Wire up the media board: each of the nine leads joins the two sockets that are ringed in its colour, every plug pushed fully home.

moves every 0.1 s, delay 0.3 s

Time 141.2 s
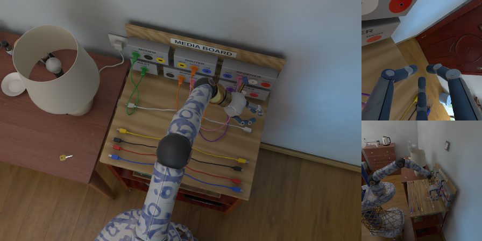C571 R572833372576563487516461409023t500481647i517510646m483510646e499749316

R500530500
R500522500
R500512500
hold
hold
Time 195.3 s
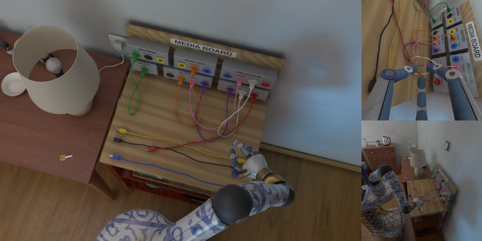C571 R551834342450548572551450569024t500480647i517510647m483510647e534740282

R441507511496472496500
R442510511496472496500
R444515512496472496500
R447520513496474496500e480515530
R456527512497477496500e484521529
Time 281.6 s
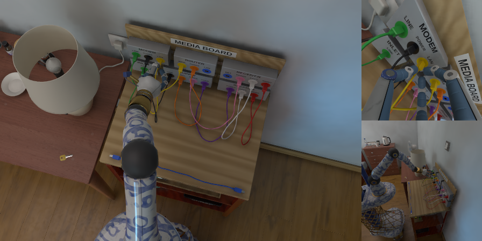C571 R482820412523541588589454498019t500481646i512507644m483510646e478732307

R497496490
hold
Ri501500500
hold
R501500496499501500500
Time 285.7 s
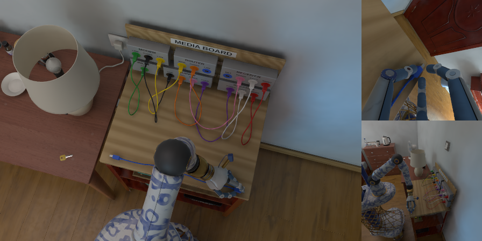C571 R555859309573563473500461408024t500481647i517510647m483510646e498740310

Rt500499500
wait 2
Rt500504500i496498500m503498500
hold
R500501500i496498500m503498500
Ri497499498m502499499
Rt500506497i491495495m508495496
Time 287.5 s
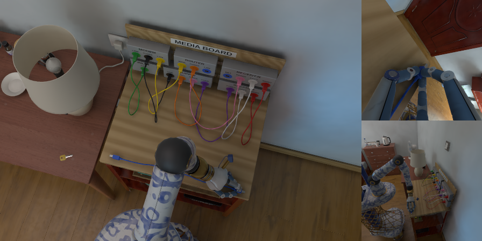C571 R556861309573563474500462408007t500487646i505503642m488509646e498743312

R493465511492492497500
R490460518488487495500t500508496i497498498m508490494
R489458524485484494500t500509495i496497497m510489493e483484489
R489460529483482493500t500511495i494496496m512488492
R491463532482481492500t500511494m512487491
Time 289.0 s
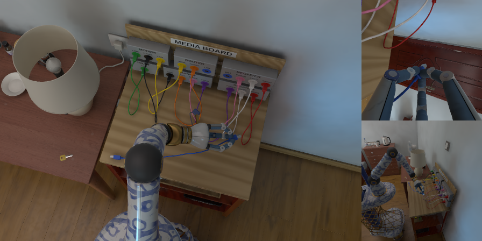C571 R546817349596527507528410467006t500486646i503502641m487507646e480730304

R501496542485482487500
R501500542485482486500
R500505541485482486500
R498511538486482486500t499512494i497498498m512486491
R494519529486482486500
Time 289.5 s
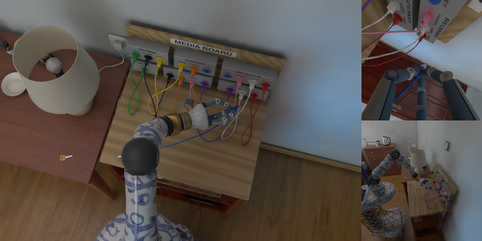C571 R546812372594512533512401502006t500486646i503502641m487507646e478736310

R491525518486482486500e501523514
R490525510488485487500
R493521506491488490500t499513493i498499498m513486490
R497513509494492494500
R501506511
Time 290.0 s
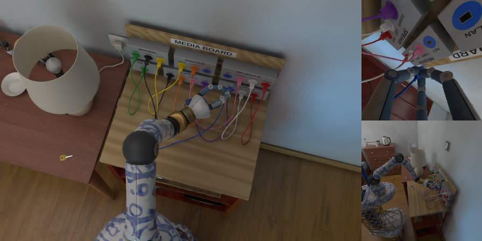C571 R543819390581501559481406527006t500486646i503502641m487507646e477747318

R502502508499499499500t499512493i499499499
hold
Rt499512494i499499500
R500500500
R500500501
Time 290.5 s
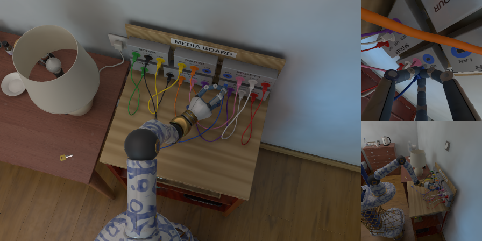C571 R542825395573498568467412533006t500486646i504502641m487507646e477753321

R500499503499500500500t499513493
R501499506497499500500
R502499507496499500500
R502499507497500500500t499513494i500499500
R502499507498500500500t499512494
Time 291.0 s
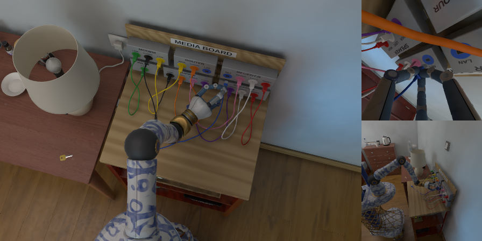C571 R542825396573499569467412534006t500486646i504502641m487507645e477753321

R502500508t499512494
R502500507t499512493m513485490
R502500506t499513493
R502500504t499512493
R501499504t499512494m512486491
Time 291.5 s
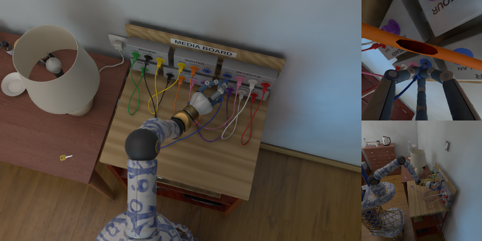C571 R543825400572502569466414538006t500486646i504502642m487507645e477753321

Rt499512494i501500500
R501500502t499512494
Rt499512494m512486490
Rt499512494i493497496m513488491
hold
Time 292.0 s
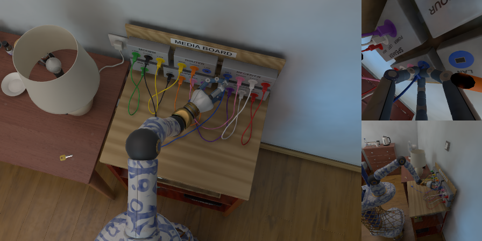C571 R543825402572502569467414538006t500486646i504501642m487507645e477754322

R501500503t499512494i498500499m511487491
R502500504t499512494m512486491
R502500505t499513493m512487491
R503499506t499512494
R503499506t499512494i499499500
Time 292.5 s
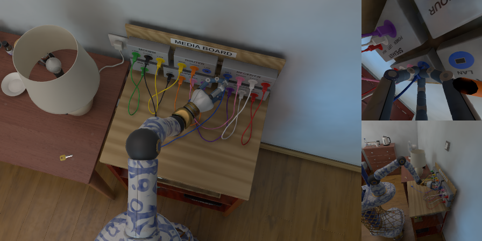C571 R543825403572502569467414538006t500486646i503501641m487507645e478755322

R503500506t499512494m512488492
Rt499512494i499499499
Rt499512494
Rt499512494
Rt499512494i498498499
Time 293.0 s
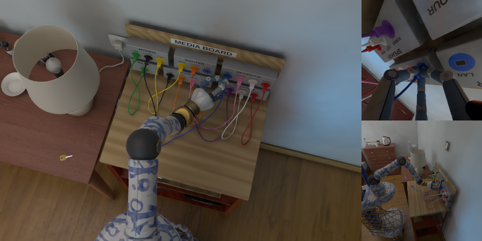C571 R544825404572502569467414538006t500486646i504501641m487506645e478755322

Rt499512494
R502499504t499512494
Rt499512494
R502500504t499512494
R502500504t499512494m512489492
Rt499512494i498498498
Rt499512494
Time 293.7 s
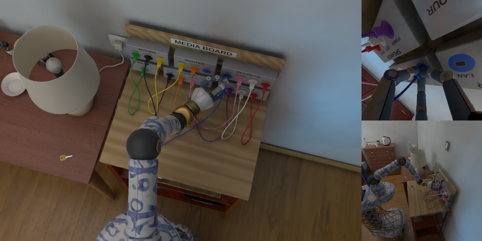C571 R544825404572502569467414538006t500486646i504501641m487506645e478755322

Rt499512494i498497498
Rt499512494
Rt499509496i499498499m509492495
R501500502t500503499i500499500m503497499
R499500500t500499500i501500500m499500500
R499500499t500499500i501501500m499500500
Rt500498499i502502500m499500499
R500499497500499500500t500498499i503502500m499500499
R499499494501497500500
R497499488501495500500t500499500m499500500
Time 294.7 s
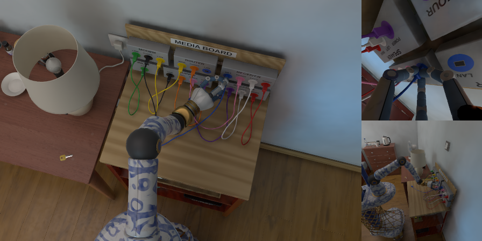C571 R543825404572502569467414538009t500484646i504501641m485508646e478755322

R494500484500494499500
R486500481500493499500t500499501i505504503m500501501
R479499481501493499500i507505504m499501501
R480499482t500498501i508506505m499501501
R486500485i506504503m499501501
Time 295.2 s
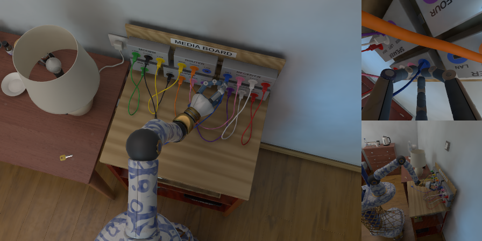C571 R541825399567501574463414535013t500482645i507503641m484508645e478753321

R493500491
Ri502501501
hold
Ri501501501
R500497499
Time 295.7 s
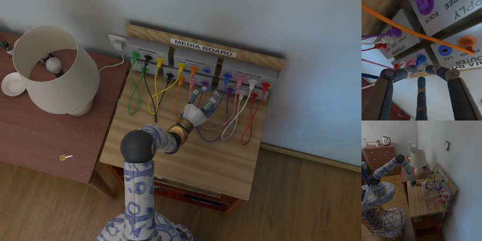C571 R533825391563500578461414532022t500480646i516509646m483509646e475749319

R499479497
R498461494499498501500
R494459488495494503500
R490469484491491505500
R485487482488487508500
R482503480485483510500
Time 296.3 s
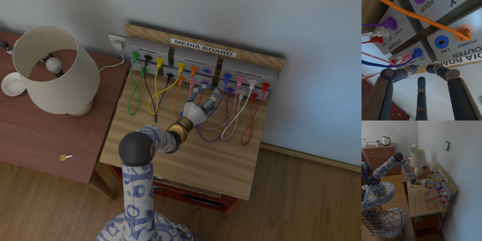C571 R533819390563501578461414532024t500480646i517510647m483509647e474742314

R481513479483481511500
R482517479482480512500
R482518478482480512500
R483516477482480512500
R482514478482480512500
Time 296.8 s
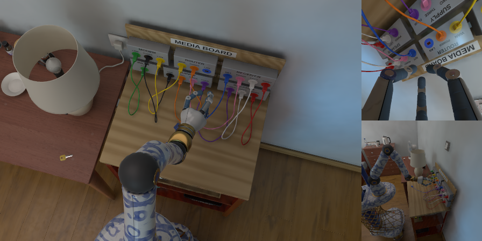C571 R524812380539528588464417542024t500480646i517510647m483510647e480722295

R481514479482481512500
R481513480482481512500
R480513481482481512500
R480513482481481513500
R479514484481481513500
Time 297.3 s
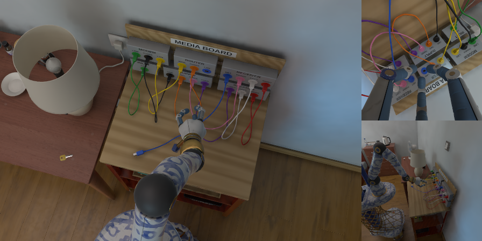C571 R513821368500559581464425555024t500480646i517510647m483510647e490715281

R479516484480481512500
R478516485480481512500
R478516486480481512500
R477517487480481511500
R476519488480481511500
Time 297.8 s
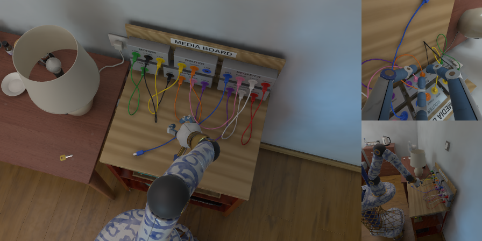C571 R501828358462577552459436565024t500480646i517510647m483510647e497717283

R477520489481481510500
R478521489481481510500
R478523490482482510500
R481526493484484509500
R485528495486486508500
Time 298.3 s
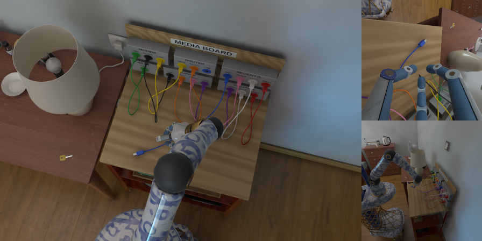C571 R488837350437577506446451569024t500480646i517510647m483510647e499730299

R491527497491491505500
R495522498496495503500
R498512499
R500504500500500500500
hold
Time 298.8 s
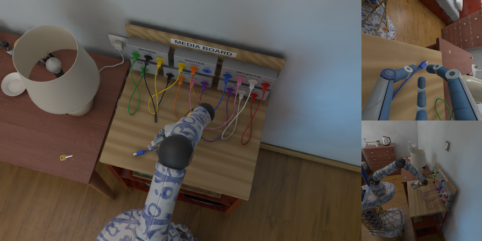C571 R479851346430564468435461565024t500480646i517510647m483510647e500751316

hold
R489502500
R479504501
R474505501e492499502
R475505501
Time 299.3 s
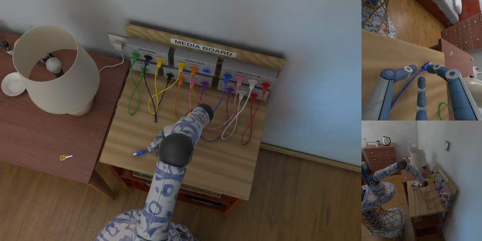C571 R479854346430563466434461564024t500480646i517510647m483510647e500754318

R481507500
R488508499
R494509499
R498509499
R499508500
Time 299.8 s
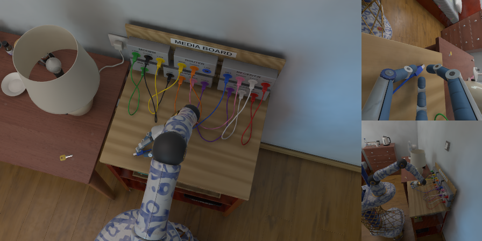C571 R467857346430563466434461564024t500480646i517510647m483510647e496754319

R500506500
hold
hold
hold
Rt500504501i496497500m504498500
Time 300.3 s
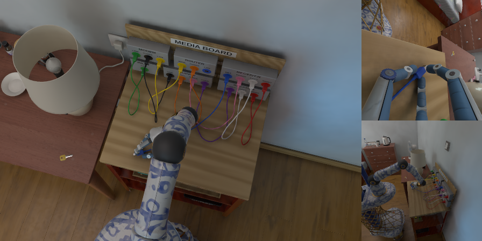C571 R466861345430563466434461564023t500481646i517510647m483510647e495756320

hold
R500501500t500504500m504498500
Rt500504498i493496497m507496497
Rt500506497i490495495m510494495
Rt500504498i494497497m506495496
Rt500505498m505495497
R500500500m504494498
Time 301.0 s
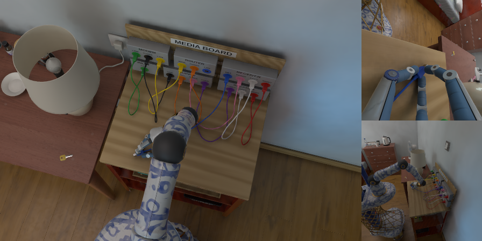C571 R466861345430563466434461564014t500485647i512507646m486509647e495757321

Rt500504498m503494498
hold
R500500500t500503499i501500501m503494498
Rm502494498
hold
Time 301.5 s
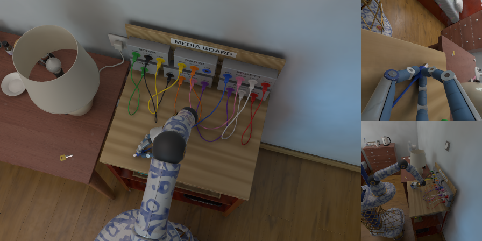C571 R466861345430563466434461564009t500486646i507504644m488509646e495757321

R500498500499500502500t500505498i498499499m505493496
R501494500497500505500m506493496
R502491501495500511500t500506497i497499498m507493496
R503490501492500517500i498499499
R503490501489501522500t500507497i498499499m507492496
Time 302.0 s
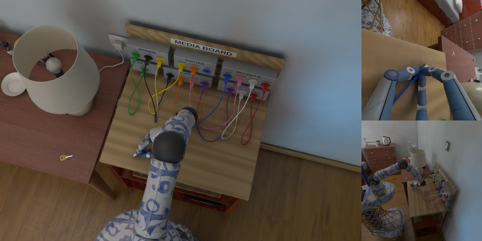C571 R466861345429562466434461564009t500485646i507504644m487508647e495757321

R503490502488501524500t500508497i497498498m508490494
R504483503488504521500t500509496i495497497m510489493
R505472505487509516500t500510495i494496496m512488492e521515496
R503461508485514512500t500512494i494496496m514488491
R502452511483518507500t500513493i493496495m515487489
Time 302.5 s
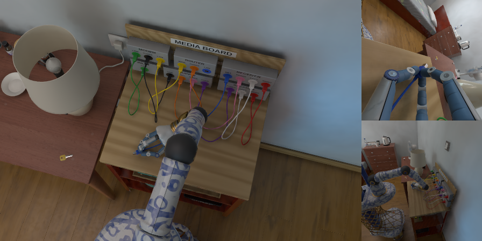C571 R467855346415532459448453572007t500486646i505503643m488508646e504772323

R499448515482520504500i494496496
R496450519482521503500m515486489
R495456522481520504500t500513494
R496462524481520505500
R504469521482520506500
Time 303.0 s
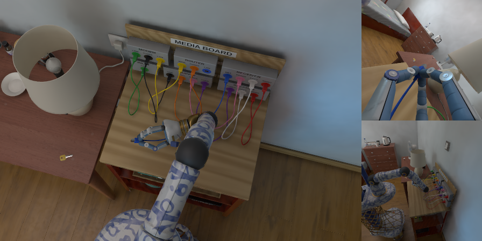C571 R467833352402507479478469592005t500486646i503502642m488508646e511765318

R517476515482520507500
R530482508482520508500
R538487502483520508500t500509496i500499500m510488493
R541491499484519509500
R542494499484519510500
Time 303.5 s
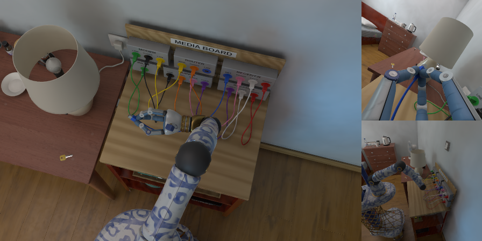C571 R469815364401497515515502599005t500486646i503502642m488507646e512750311

R542496503484519511500t500510495i499500500m510487492
R542499506484519512500
R541503510485519513500
R540507514486519513500t500511494i498499499m511486491
R538511519487520514500t500511495i499499500m511487492
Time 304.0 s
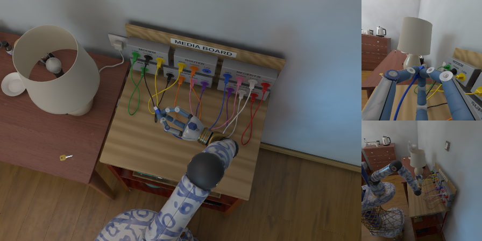C571 R490810366414492551545537581006t500486647i503502642m488507646e520745302

R535515524487520515500t500512494i498498498m512486490
R532519529488520515500t500513493i496497497m514484489
R529522533489520515500t500514493i495497497m515484488
R525522536490518514500
R521520538491516512500i496498498
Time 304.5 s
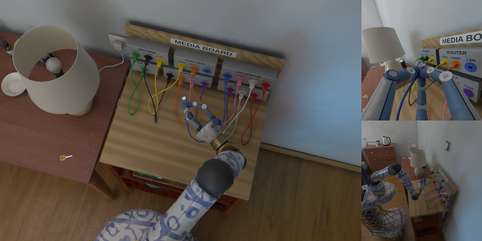C571 R512814375440490579555567550006t500486646i503502642m488507646e526747299

R515514535493512509500
R509508528496507504500
R505503518499503501500
R502501508
R500499502t500511494i499500500m512485490
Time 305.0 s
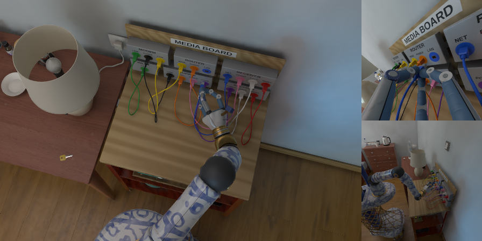C571 R526825394467494594547586521005t500486646i503502642m488507646e528756303

Rt500510495i497498498m513493493
hold
hold
hold
hold
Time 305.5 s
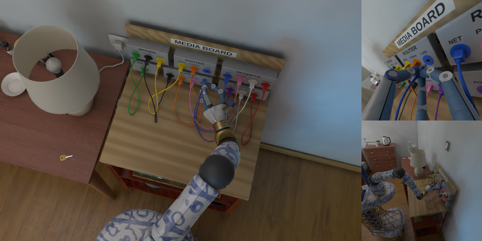C571 R527825399470495595546586519005t500486646i503502642m488507646e528758304

hold
hold
hold
hold
R500500503498502501500
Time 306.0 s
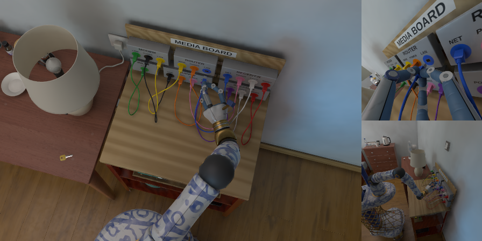C571 R527825399470495595547586519005t500486646i504502642m489509646e527758305

R500499506496505502500
R500499507496505502500t500509496m511490493
R500499506496505502500
R501499507
R502499507
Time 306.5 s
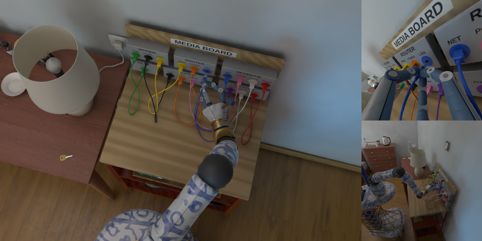C571 R527825400474498597546588514005t500486646i504502642m489509646e526756305

R502500507
R502500506
R501500505
R501499504
R501500503
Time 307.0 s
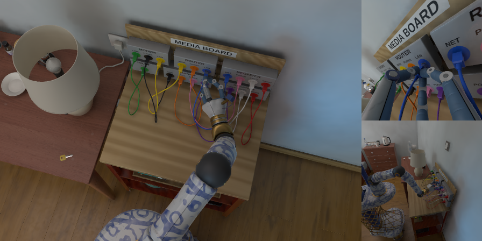C571 R528825404477500597545589510005t500486646i504502642m489509646e525755305

R500500502t500511495i495497497m513490492
Rt500512494i493496496m515489491
Rt500513493i492495494m516488489
hold
hold
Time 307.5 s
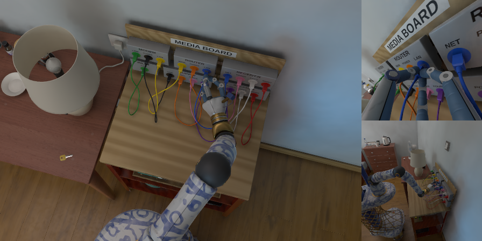C571 R529825405477500597545589510005t500487646i503502642m489509646e525756306

Ri492495495
hold
R500500501
R500500503
R501500505
R501500506
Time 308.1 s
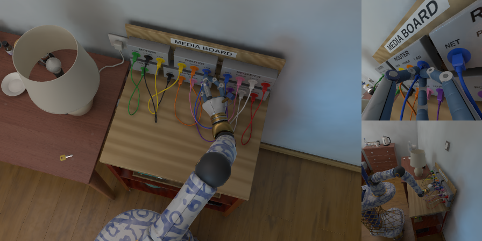C571 R529825405477500597545589510005t500487646i503502642m489509646e525756306

R500500506
R500500507
hold
hold
R499500505
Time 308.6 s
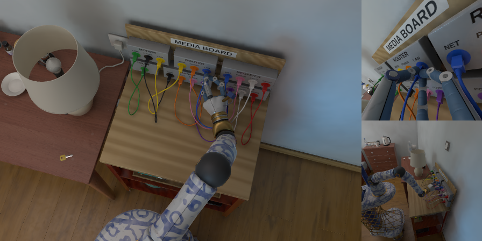C571 R529825406477500597545589510004t500487646i503502642m489509646e525757306

hold
hold
hold
R499500502t500512494i493496495m515489490
R499500499t500506496i500500499m509492494
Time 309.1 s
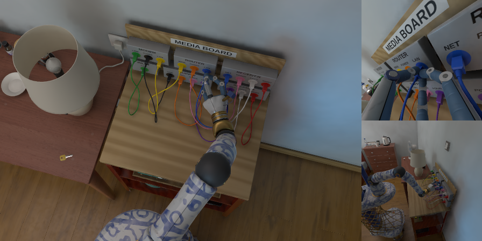C571 R529825407477500597545589510004t500487646i502502642m489509646e525757306

Rt500498500i509505503m499498499
R500500499t500493501i514508505m493501501
R499500496500501500500t500493501i515509505m492501501
R498500494500502499500t500494501i513507504m493501501
R498500493500503498500t500498500i510506502m497501500
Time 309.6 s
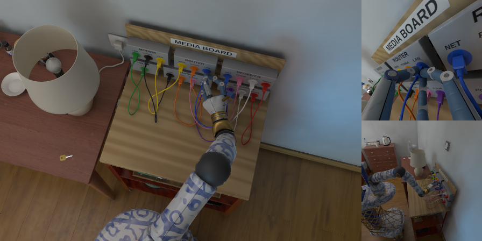C571 R529825407477500597545589510009t500485646i506504643m488509646e525757306

R498500492500503498500i508504501
R496500492500503497500t500501500m501500500
R496500493500503497500i503501500
R497500496i501500500
R499500499500501500500i497498500
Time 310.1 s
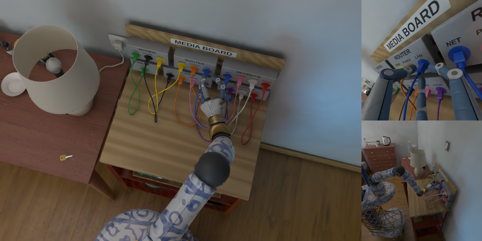C571 R528825404481501598548587508029t500479647i521513647m482510647e524755305

Ri495497500
hold
Ri497498499
hold
R500499500
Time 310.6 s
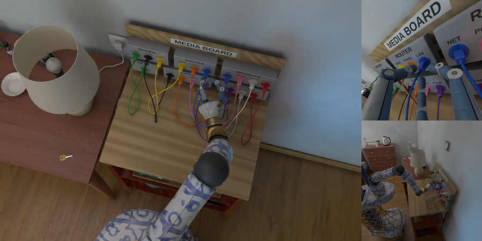C571 R527826402484501599550587507027t500480647i520511647m482510647e524753305

hold
R500499500
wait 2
Rt500505500i496498500m505497500
R500499501501500499500
Rt500506500i496498500m505497500
Rt500506500i496498500m505497500
R500500501t500505500i496498500m505497500
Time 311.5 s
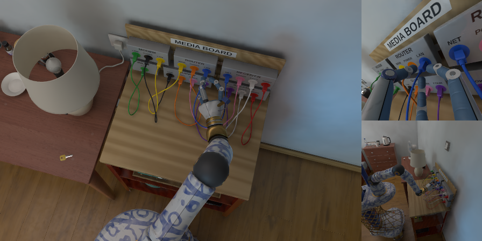C571 R527825402484501599550587507021t500482647i517509647m484509647e523753305

R500500502t500504500i496498500
R501500503t500501500m502499499
R502500505t500505498i495497498m506496497
R502500506i495497497m507495496
R502500506t500506497
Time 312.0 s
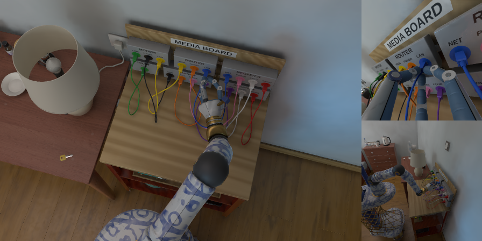C571 R527825403484500599550586508008t500489647i511506647m490506648e523754305

R503499508500500500500m508495496
R503499510t500507497i498499499m509495496
R503500511i498499499m510495495
R503500512
R503500514
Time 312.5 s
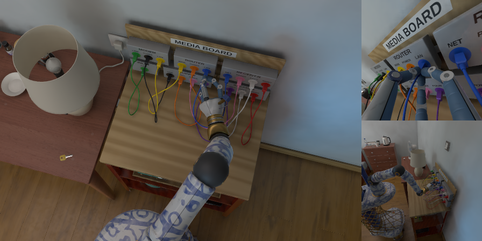C571 R528825405483501599550586508004t500490647i506504644m489506647e524754306

R504500515
R504500516
hold
hold
R502500510t500503499m505497498
